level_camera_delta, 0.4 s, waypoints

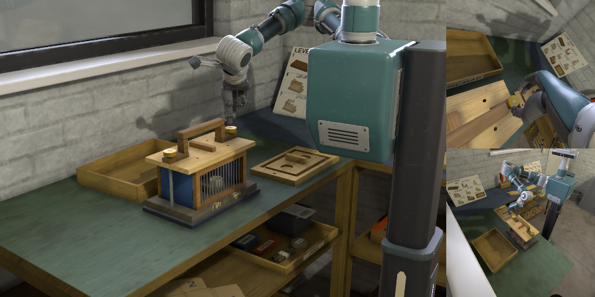R 15 421 1475, 0 100 0, 4 0 100, 39, tips 15 20 124, 24 74 126, 6 74 125, -10 40 66, -22 39 60. Base. Camera 1486, 0 33 94, 100 1 0

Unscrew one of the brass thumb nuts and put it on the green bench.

R501527500500500500501t500499500i500500500m500500500r500500500l500500500 B500500500
